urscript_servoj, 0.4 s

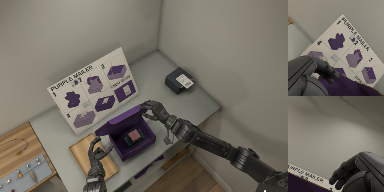R joints 30 20 -39 106 -14 -28 62, 616 -11 254, 70 51 -49, 57 1 82, 17, tips 13 26 104, 18 55 106, 4 55 105, -11 54 102, -23 54 92. L joints 10 30 -7 109 51 -37 84, 586 188 208, 45 -89 -7, -85 -45 26, 60, tips 12 -3 105, 20 -76 105, 5 -75 105, -8 -34 56, -18 -33 50. Torso joints 760. Base. Camera 202 247 1101, 47 -30 -83, -50 -86 2
servoj([0.5315, 0.3568, -0.6749, 1.8466, -0.2477, -0.4903, 1.0837]) # right
rq_move(202) # right
set_thumb([0.013, 0.026, 0.104]) # right
set_index([0.018, 0.055, 0.106]) # right
set_middle([0.004, 0.055, 0.105]) # right
set_ring([-0.011, 0.054, 0.102]) # right
set_little([-0.023, 0.054, 0.092]) # right
servoj([0.1816, 0.5302, -0.1176, 1.9037, 0.8848, -0.6373, 1.4653]) # left
rq_move(64) # left
set_thumb([0.012, -0.003, 0.105]) # left
set_index([0.020, -0.076, 0.105]) # left
set_middle([0.005, -0.075, 0.105]) # left
set_ring([-0.008, -0.034, 0.056]) # left
set_little([-0.018, -0.033, 0.050]) # left
set_torso([0.760])
set_base([0.000, 0.000, 0.0000])

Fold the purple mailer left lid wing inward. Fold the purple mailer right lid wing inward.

servoj([0.3932, 0.1945, -0.5094, 1.9936, -0.2788, -0.8283, 1.2946]) # right
set_thumb([0.013, 0.025, 0.104]) # right
set_index([0.018, 0.055, 0.105]) # right
set_middle([0.004, 0.054, 0.105]) # right
set_little([-0.024, 0.056, 0.092]) # right
servoj([0.1832, 0.5292, -0.1182, 1.9020, 0.8837, -0.6395, 1.4669]) # left
rq_move(63) # left
set_middle([0.005, -0.076, 0.105]) # left
set_little([-0.017, -0.033, 0.049]) # left
set_base([0.000, 0.000, -0.0002])
